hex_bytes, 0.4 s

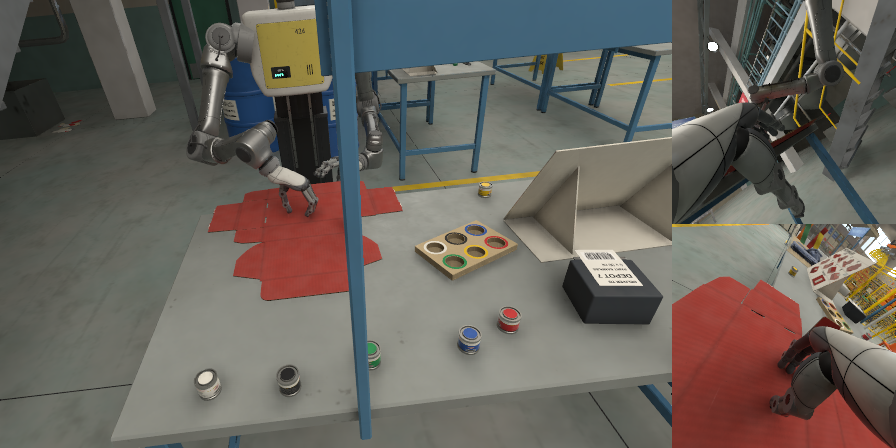R -156 591 1029, 0 100 -1, 99 0 -16, 43, tips 14 20 134, 25 80 135, 7 80 135, -11 81 131. L -84 647 1308, -62 57 -54, 43 82 37, 104, tips 9 10 133, 25 -113 135, 7 -113 135, -11 -113 132. Base. Camera 1409, -4 54 84, 100 8 0

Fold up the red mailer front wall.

80080080080080080096480080E80B80080080080080080080080080066A807AAB800800800000800800800800800800800800800800800800800800800
